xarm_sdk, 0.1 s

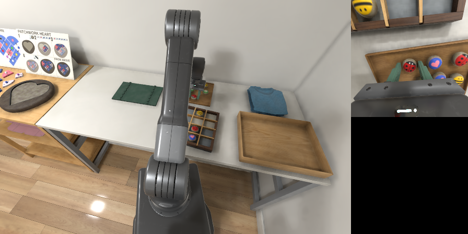R 620 -197 844, 0 0 -100, 41 91 0, 46. Base. Camera -91 -8 1513, 63 -6 -77, -10 -100 0
arm.set_servo_cartesian([619.8, -197.0, 844.4, 180.0, 0.1, 155.7])
arm.set_gripper_position(354)
base.move(0.0, 0.0, 0.0)

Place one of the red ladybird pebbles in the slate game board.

arm.set_servo_cartesian([619.6, -197.1, 844.4, 180.0, 0.1, 155.7])
arm.set_gripper_position(331)
base.move(-0.1, -0.1, 0.0)
